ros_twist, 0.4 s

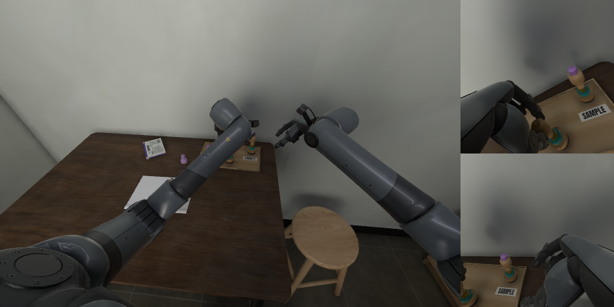R 699 52 142, -9 62 -78, 100 3 -8, 31, tips 17 13 124, 26 79 125, 6 44 75, -13 40 67. L 661 235 96, 1 -1 -100, -89 -46 0, 9, tips 16 -28 123, 25 -63 125, 6 -45 63, -14 -43 56. Base. Head 21 41. Camera 129 30 552, 70 26 -66, 35 -94 0

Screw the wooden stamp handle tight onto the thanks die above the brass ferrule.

right_twist: {linear: {x: 0.000, y: 0.000, z: 0.000}, angular: {x: 0.00, y: 0.00, z: 0.00}}
right_gripper: {position: 0.032}
right_thumb: {thumb_x: 0.000, thumb_y: 0.000, thumb_z: 0.000}
right_index: {index_x: 0.000, index_y: 0.000, index_z: 0.000}
right_middle: {middle_x: 0.000, middle_y: 0.000, middle_z: 0.000}
right_ring: {ring_x: 0.000, ring_y: 0.000, ring_z: 0.000}
left_twist: {linear: {x: -0.002, y: -0.003, z: -0.006}, angular: {x: 0.01, y: 0.01, z: 1.20}}
left_gripper: {position: 0.000}
left_thumb: {thumb_x: 0.000, thumb_y: 0.000, thumb_z: 0.000}
left_index: {index_x: 0.000, index_y: 0.000, index_z: 0.000}
left_middle: {middle_x: 0.000, middle_y: 0.000, middle_z: 0.000}
left_ring: {ring_x: 0.000, ring_y: 0.000, ring_z: 0.000}
cmd_vel: {linear: {x: 0.000, y: 0.000}, angular: {z: 0.000}}
head: {pan: 0.00, tilt: 0.00}
